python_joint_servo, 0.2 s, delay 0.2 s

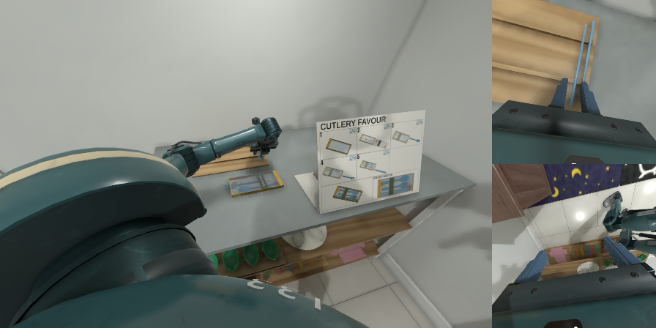R joints 12 135 -42 115 -41 53 104, 286 -481 166, 8 16 -98, -87 49 1, 107. L joints 47 48 -42 84 -151 91 78, 562 453 47, 29 46 -84, 85 -52 1, 24. Torso joints 328. Base. Head 45 40. Camera 89 60 486, 54 54 -64, 71 -71 0
right.servo_j([0.217, 2.350, -0.728, 2.007, -0.721, 0.926, 1.809])
right.gripper.move(0.107)
left.servo_j([0.816, 0.844, -0.740, 1.471, -2.641, 1.597, 1.356])
left.gripper.move(0.024)
torso.move(0.328)
base.move(0.000, 0.000, 0.000)
head.move(0.786, 0.698)

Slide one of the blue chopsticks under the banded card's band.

left.servo_j([0.811, 0.840, -0.742, 1.462, -2.644, 1.587, 1.360])
left.gripper.move(0.020)
